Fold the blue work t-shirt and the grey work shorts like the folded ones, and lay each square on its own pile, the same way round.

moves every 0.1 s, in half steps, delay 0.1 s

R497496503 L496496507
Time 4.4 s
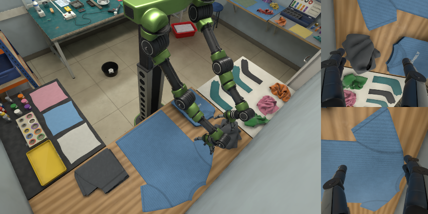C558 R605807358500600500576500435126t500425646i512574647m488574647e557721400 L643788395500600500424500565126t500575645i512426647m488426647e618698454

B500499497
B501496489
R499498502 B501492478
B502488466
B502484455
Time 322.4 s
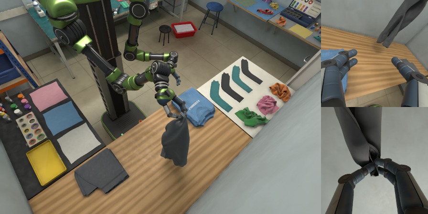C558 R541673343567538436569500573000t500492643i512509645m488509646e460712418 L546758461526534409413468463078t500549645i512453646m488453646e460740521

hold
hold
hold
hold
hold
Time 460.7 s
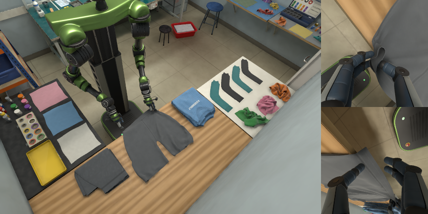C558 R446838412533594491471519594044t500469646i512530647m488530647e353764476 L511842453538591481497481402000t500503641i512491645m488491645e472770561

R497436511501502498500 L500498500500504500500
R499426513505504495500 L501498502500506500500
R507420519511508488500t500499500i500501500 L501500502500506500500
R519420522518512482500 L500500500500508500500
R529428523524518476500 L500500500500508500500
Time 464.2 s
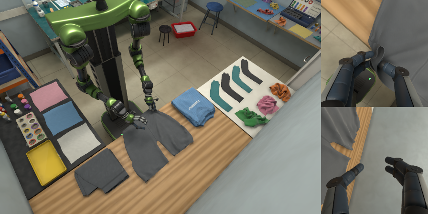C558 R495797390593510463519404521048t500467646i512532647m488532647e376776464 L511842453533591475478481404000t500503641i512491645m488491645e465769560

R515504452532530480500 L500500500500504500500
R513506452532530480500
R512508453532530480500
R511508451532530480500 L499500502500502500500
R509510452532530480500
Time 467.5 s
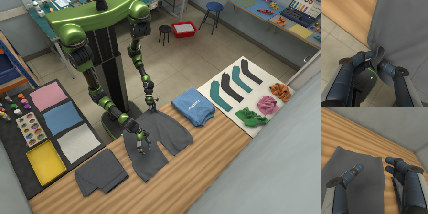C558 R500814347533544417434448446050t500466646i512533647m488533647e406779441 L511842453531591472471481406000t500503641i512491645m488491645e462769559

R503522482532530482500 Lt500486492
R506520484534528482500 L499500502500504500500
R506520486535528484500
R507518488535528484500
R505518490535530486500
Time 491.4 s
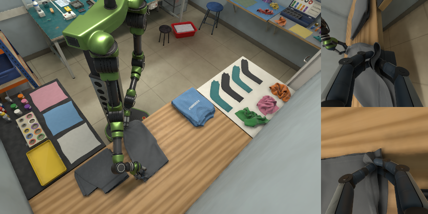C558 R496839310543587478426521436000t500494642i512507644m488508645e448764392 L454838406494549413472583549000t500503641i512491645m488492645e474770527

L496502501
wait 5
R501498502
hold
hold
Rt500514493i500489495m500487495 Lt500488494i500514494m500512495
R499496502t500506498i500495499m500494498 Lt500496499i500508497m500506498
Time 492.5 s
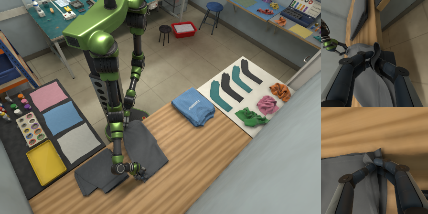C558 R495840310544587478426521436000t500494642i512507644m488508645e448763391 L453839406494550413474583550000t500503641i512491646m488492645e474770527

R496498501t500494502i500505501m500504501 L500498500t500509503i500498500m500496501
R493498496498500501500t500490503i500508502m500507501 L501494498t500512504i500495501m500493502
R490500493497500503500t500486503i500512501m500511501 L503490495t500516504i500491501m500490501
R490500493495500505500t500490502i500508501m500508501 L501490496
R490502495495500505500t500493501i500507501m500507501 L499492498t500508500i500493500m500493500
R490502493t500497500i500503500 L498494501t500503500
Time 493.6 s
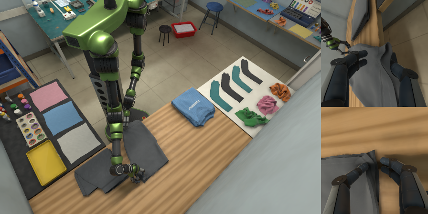C558 R492841306539588474425514435028t500477646i512521647m488522647e447763389 L453837405494550414474583550033t500526646i512475647m488475647e474770527

R489498482495500505500 L487496520
R488498480 L486496523t500503500i500496500m500497500
R488498480495500504500 L486496525
R488496480495500504500 L487496527t500503500i500497500m500497500
R487494483495500505500 L489494526
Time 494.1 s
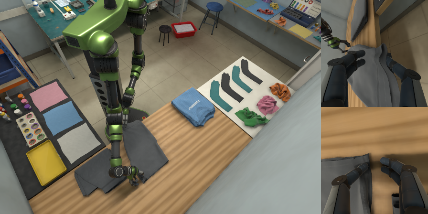C558 R489841302536589472425510435028t500477646i512521647m488522647e447761386 L450836410494550414474583550042t500530646i512471647m488471647e475770530

R487492485 L489494526t500503500i500497500m500497500
R488488489497500505500 L491492526i500498500
R491482490495500504500 L493494525t500503500i500497500m500497500
R492474494495500505500 L494492523
R493466498495500505500 L495492518t500503500i500497500m500496500
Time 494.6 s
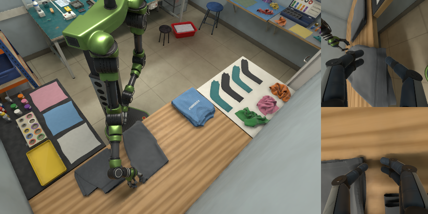C558 R487839298533589469425505434028t500477646i512521647m488522647e447760384 L448835415494550414474583550049t500534646i512467647m488468647e476770535

R496460499 L496494516m500497500
R498464501497500503500 L499494511
hold
hold
hold
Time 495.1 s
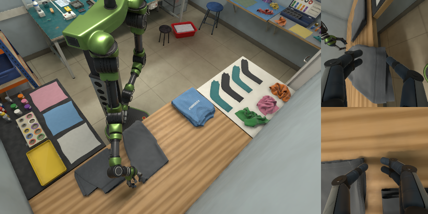C558 R486833298531589467425502434028t500477646i512521647m488522647e447762388 L448834417494550413474583550054t500536646i512465647m488465647e476769538

hold
hold
hold
hold
hold
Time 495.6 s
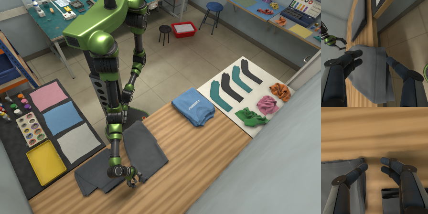C558 R486833298531589467425502434028t500477646i512521647m488522647e447762388 L448834417494550414474583550054t500536646i512465647m488465647e476769538

hold
hold
hold
hold
hold
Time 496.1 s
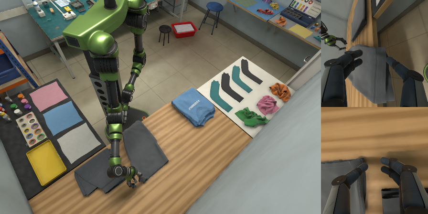C558 R486833298531589467425502434028t500477646i512521647m488522647e447762388 L448834417494550414474583550054t500536646i512465647m488465647e476769538

hold
hold
R503496503 L502500506
R506494507498500499500i500501500m500501500 L503500512502500499500
R515492510495500497500 L505502519504500499500
R523488516493500496500t500499500i500502500m500502500 L508504529506502500500t500501500i500499500
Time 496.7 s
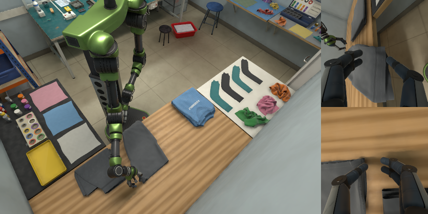C558 R487833298531589467425502434028t500477646i512522647m488522647e447762388 L449834418494550414474583550054t500536646i512465647m488465647e477769538

R534482524491500496500m500501500 L513504540509502502500
R541478534488498495500t500498500i500502500m500502500 L516504549509500502500m500499500
R549470542486498494500m500501500 L519504559511500503500i500499500
R554466551483496492500t500498500i500502500m500502500 L521506567513500502500t500501500
R561462562481496493500t500498500 L523504574513500502500i500499500m500499500
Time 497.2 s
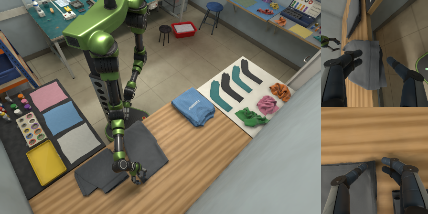C558 R496829303534585460425499434032t500475646i512524647m488524647e448765396 L452835427493556418473579556055t500537646i512464647m488464647e478769544

R565460573481494493500t500497500i500503500m500503500 L526504578515496502500t500501500i500498500m500498500
R568458585479490493500i500502500 L531502580515494500500t500501500
R567460597478486496500t500497500i500503500m500503500 L537502579514490498500t500501500
R566464606475482501500 L547502576511484495500t500501500
R563472611474480505500t500498500i500503500m500503500 L553502570508478491500t500501500i500499500m500499500
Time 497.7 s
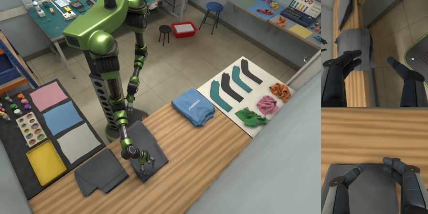C558 R510820320540577450429491430040t500471646i512528647m488528647e447769414 L459836444495565424471572563058t500538646i512463647m488463647e479766556

R557482613472476512500i500502500m500502500 L561502560505474488500t500501500
R550492610471474516500t500498500i500502500m500502500 L566502550502470485500t500501500i500499500m500499500
R540500605470470519500 L569502538499468484500t500501500i500499500
R532504597470470519500t500498500i500502500m500502500 L570502534497466482500
R527508586470470519500 L568498526493466481500
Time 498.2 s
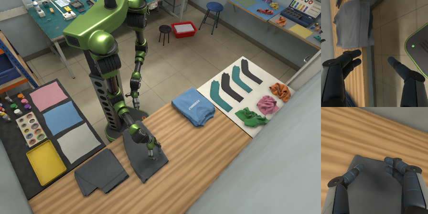C558 R522818343542570442445468422045t500468646i512530647m488530647e440769430 L473837455516566427465573558060t500539646i512462647m488462646e479762567

R523508581468470520500t500498500i500502500m500502500 L563496524491468482500t500501500i500499500m500499500
R519508574468468520500 L559492518489470482500
R516508570468468520500t500498500i500502500m500502500 L557492517489470482500
R515508566468468518500m500501500 L554490516489472482500
R516504562467468516500m500502500 L552488514487474483500t500501500i500499500m500499500
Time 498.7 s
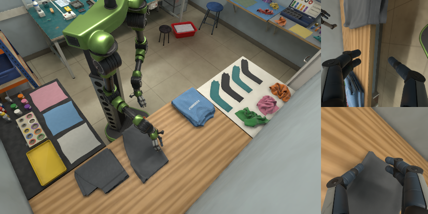C558 R527819359545563437470444423049t500466646i512533647m488533647e431768436 L488836459541557429463582544061t500540646i512461646m488461646e478760572

R515504560468468513500t500499500i500501500m500501500 L550488515487476483500
R515500558468468513500t500498500i500502500m500502500 L546486516485476485500m500499500
R515500560468468511500m500501500 L542486515485478485500
R516498558465468510500m500502500 L539486514485480485500t500501500i500499500m500499500
R517498560467466507500i500501500m500501500 L537484512485482485500
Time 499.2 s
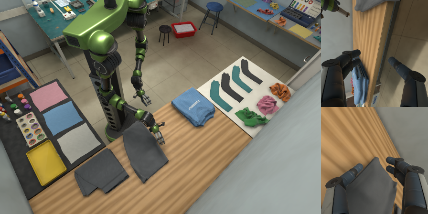C558 R531820372555552434494424435053t500464646i512534647m488534647e424767436 L499833462559545433466589529063t500541646i512460646m488460646e479759574

R517496560467466507500t500499500i500502500m500502500 L537484512485482485500
R518492562466466505500 L535484515485484485500
R518492563468466503500t500498500i500502500m500502500 L534484515485484485500t500501500i500499500m500499500
R519490565468464499500 L530484516485486485500
R522490569470462498500t500498500i500502500m500502500 L528482519487486485500i500499500m500499500
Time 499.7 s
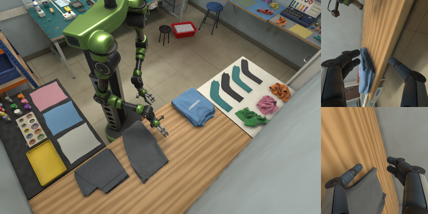C558 R535818385568539438512411457056t500463646i512536647m488536647e417766432 L507829465571531437473595516065t500542646i512460646m488460646e479758575

R523488574470462496500 L529482521489488484500i500499500m500499500
R523486579471462494500t500498500i500502500m500502500 L529482523491488484500t500501500i500499500m500499500
R522484585474460489500 L530482525493486483500i500499500
R521484590476460488500t500498500i500502500m500502500 L530480527495486481500t500501500i500499500m500499500
R522484598479458485500 L532478530496486478500i500499500
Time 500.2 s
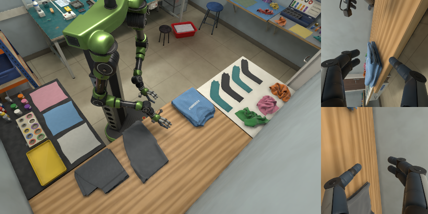C558 R541815402585523453516403481061t500461646i512538647m488538647e413765426 L514825470580518442483598506066t500543646i512459646m488459646e479757577

R519486603481458485500t500497500i500502500m500502500 L532474532498486478500t500501500i500499500m500498500
R514486608486458481500t500498500i500502500m500502500 L533472536501486475500i500499500
R512484613488458480500t500497500i500503500m500503500 L534470538503484474500t500501500i500499500
R507486612493458481500i500502500m500502500 L532468541502484472500i500499500
R502486610497460482500i500502500m500502500 L530466541502484472500t500501500i500499500
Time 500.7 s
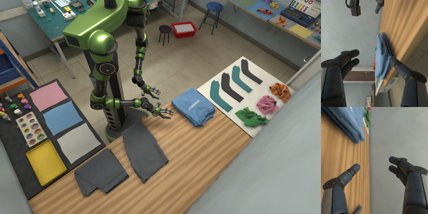C558 R546811425597508479507400498067t500457646i512541647m488541647e412764419 L521819478587503451500600505069t500544646i512458646m488457646e479757578

R498488601499464484500 L526466538503486474500i500499500
R493490591502468485500t500499500i500502500m500502500 L522468533504488476500
R491492577502472487500 L516470529504488478500
R490492565503476489500t500499500 L513474525503490480500t500501500i500499500m500499500
R490494553502480491500t500499500 L510478520502492485500
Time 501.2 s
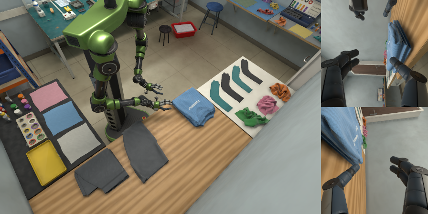C558 R545809446600496503496400498070t500456646i512543647m488543647e414764413 L527812486590488459517598508070t500544646i512457646m488457646e478756580

R489496543502484493500 L507482517501494487500
R492496529501488496500 L505486511502494491500
R493496521 L502492508
hold
L500498500
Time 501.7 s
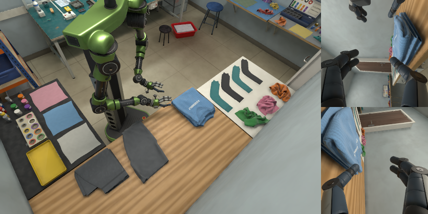C558 R544808454599492513493400497071t500455646i512543647m488543647e415764411 L528809489591482463524597510071t500545646i512456646m488456646e478756580

hold
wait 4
R499502498
L499500498
hold
hold
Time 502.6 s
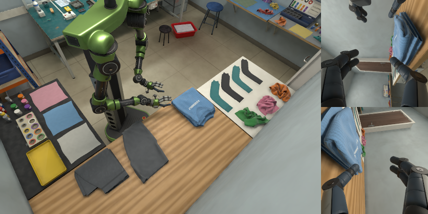C558 R544808454599492513493400497071t500455646i512543647m488543647e415764411 L528809489591482463524597510071t500545646i512456646m488456646e478756580

L498498499
hold
hold
B499501496
L500500500 B498502489
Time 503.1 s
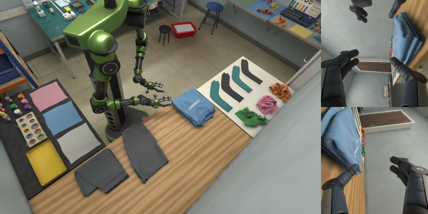C558 R544808454599492513493400497071t500455646i512543647m488543647e415764411 L528809488591482463524597510071t500545646i512456646m488456646e478756580

B496503480
B494504472
B492506463
B491507455
B489508448
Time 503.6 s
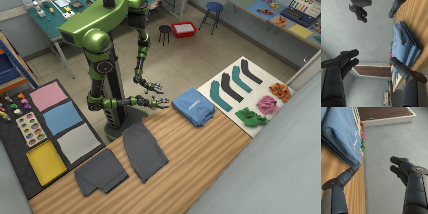C558 R539808447600492503492400498071t500455646i512543647m488543647e407764416 L526809483587482454525597508071t500545646i512456646m488456646e484756579

B488509442
B487511436
B486512430
B484513425
B484513421
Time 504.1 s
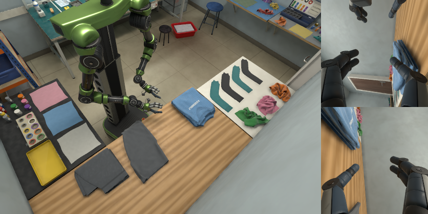C558 R523808433598492481492400499071t500455646i512543647m488543647e389764431 L519809470575482436526597502071t500545646i512456646m488456646e499756574

B483514417
B483514415
B482515414
B483515413
B483515413
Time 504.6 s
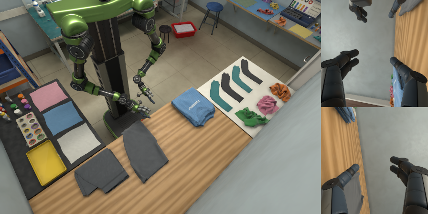C558 R499808420588492452492400502071t500455646i512543647m488543647e371764458 L506809457552482417525597494071t500545646i512456646m488456646e517756563

B483514414
B483514416
R498500499499500498500 B483514418
B484513422
B485512426
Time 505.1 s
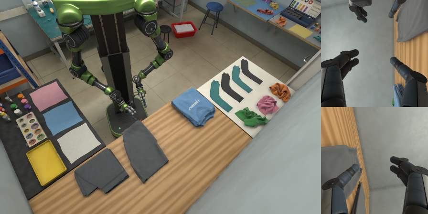C558 R471808415569492428493400504071t500455646i512543647m488543647e361764491 L490809449525482405522597487071t500545646i512456646m488456646e532756545

B486511431
B487510437
B489509443
B490508450
B491507458
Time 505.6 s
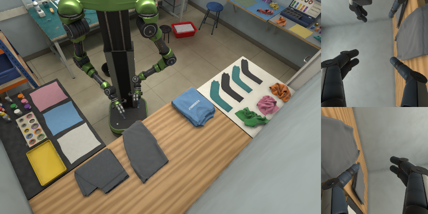C558 R450808417551491414494400506071t500455646i512543647m488543647e360764517 L476809446502481402519597482071t500545646i512456646m488456646e539756529

B493506466
B495504473
B496503482
B498501491
hold
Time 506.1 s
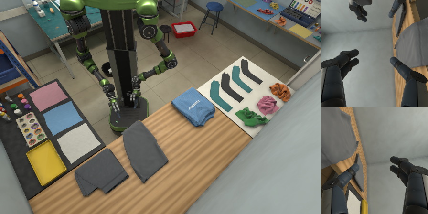C558 R441808420542492410494400507071t500455646i512543647m488543647e362764530 L470809445492482402517597480071t500545646i512456646m488456646e542756521

hold
hold
hold
R501498502
hold
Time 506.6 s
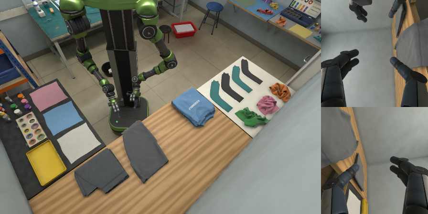C558 R441808420542492410494400507071t500455646i512543647m488543647e362764530 L469809445492482402517597480071t500545646i512456646m488456646e542756520

hold
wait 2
R500506500e500508500 L500506500e500508500
R500518500e500520500 L500518500e500520500
R500534500e500536500 L500534500e500536500
R498548501e500546500 L498548501e499548498
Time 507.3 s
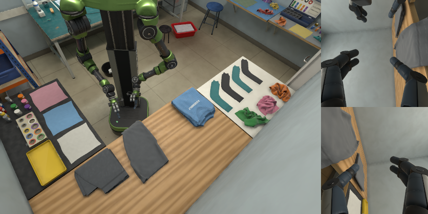C558 R441810420542492410494400507071t500455646i512543647m488543647e362765530 L470810445492482402517597480071t500545646i512456646m488456646e542757521

R498562501e501552498 L498560501e495554497
R498562501e501554498 L498562501e495554497
R501558502e501552498 L500558500e498554499
R501552502e500552500 L501554502e500552500
R501552502e500552500 L501552502e500552500
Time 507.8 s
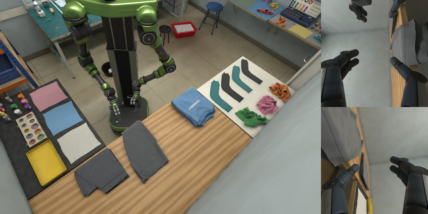C558 R441822420542491410494400507071t500455646i512543647m488543647e362776530 L470823445492481402517597480071t500545646i512456646m488456646e541768520

R498552501e500552500 L499552502e500552500
R498552501e500552500 L498552501e500552500
R498552501e500552500 L498552501e500552500
R500552500e500552500 L500550500e500552500
R500552500e500552500 L500552500e500552500
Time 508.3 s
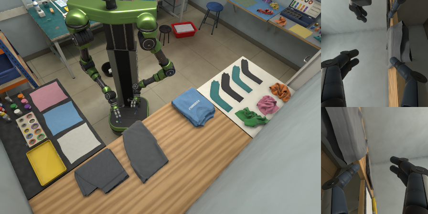C558 R441834420542491410494400507071t500455646i512543647m488543647e362787530 L469834445492482402517597480071t500545646i512456646m488456646e541779520

R500550500e500552500 L500550500e500552500
R501550502e500552500 L500552500e500552500
R499548502e498552501 L498548501e502552499
R499546502e499552502 L498546501e504550501
R498536501e497548503 L499536502e506546500
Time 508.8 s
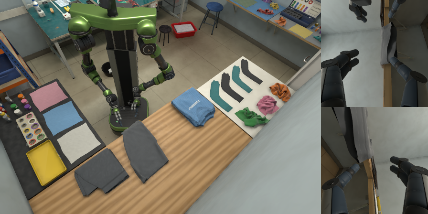C558 R441844420542491410494400507071t500455646i512543647m488543647e362798530 L470845445492482402517597480071t500545646i512456646m488456646e541790520

R500522500e499534502 L501522502e506532500
hold
L500502500
hold
hold
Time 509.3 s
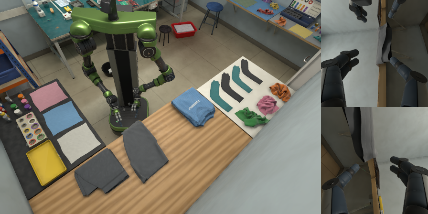C558 R441848420542492410494400507071t500455646i512543647m488543647e362805530 L470849445492482402517597480071t500545646i512456646m488456646e542796520

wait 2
R500502500t500499500i500501500m500501500
L500500500
R499502498 L499500498t500501500i500499500m500499500
R499502498 L499502498
R499504498t500499500i500501500m500501500 L499502498500498500500t500501500i500498500
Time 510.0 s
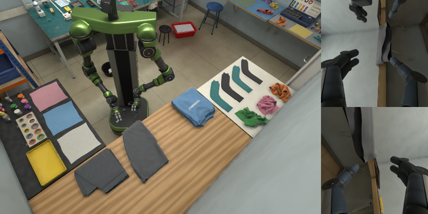C558 R441849420542491410494400507072t500455646i512544647m488544647e362805530 L470849445492482402517597480072t500545646i512456646m488456646e542796521

R501506498499502498500 L499504496i500499500m500499500
R501506498t500498500i500502500m500502500 L501502496t500501500i500498500m500498500
R503506497498502499500 L500504494500498500500i500499500
R503506495t500498500i500502500m500502500 L500504494t500502500i500498500m500498500
R502506493498500499500 L500504492500498500500
